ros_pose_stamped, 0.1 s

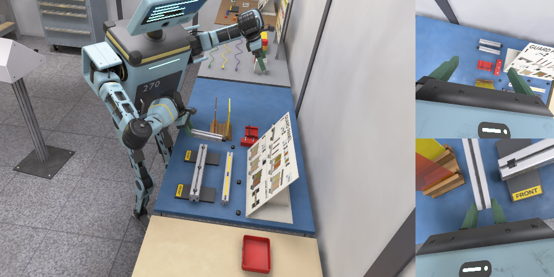R 281 54 78, 31 34 -89, 57 -82 -11, 30. L 402 386 413, 34 34 -88, 63 -77 -5, 110. Base. Camera 1202 -784 1043, -54 56 -63, 68 73 6
right_pose: {position: {x: 0.2814, y: 0.0542, z: 0.0783}, orientation: {x: -0.931, y: -0.278, z: -0.204, w: 0.121}}
right_gripper: {position: 0.0296}
left_pose: {position: {x: 0.4021, y: 0.3858, z: 0.4127}, orientation: {x: -0.914, y: -0.320, z: -0.223, w: 0.107}}
left_gripper: {position: 0.1100}
base: {forward: 0.0000, left: 0.0000, turn_left: 0.000}

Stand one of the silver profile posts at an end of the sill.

right_pose: {position: {x: 0.2868, y: 0.0539, z: 0.1109}, orientation: {x: -0.958, y: -0.182, z: -0.126, w: 0.183}}
right_gripper: {position: 0.0000}
left_pose: {position: {x: 0.4022, y: 0.3857, z: 0.4123}, orientation: {x: -0.914, y: -0.320, z: -0.223, w: 0.107}}
base: {forward: 0.0000, left: -0.0003, turn_left: 0.000}
